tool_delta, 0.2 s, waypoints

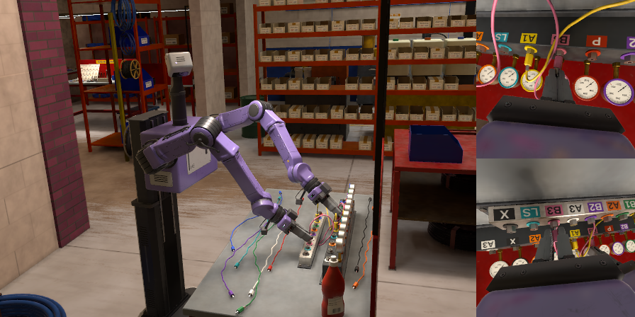R 216 790 1607, 77 64 -2, 4 -1 100, 13. L 350 740 1704, 65 64 -41, 53 0 85, 5. Base. Camera 859, -1 29 96, 100 5 0

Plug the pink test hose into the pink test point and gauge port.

R506500506500503500487 L500500500500500500495 B500500500
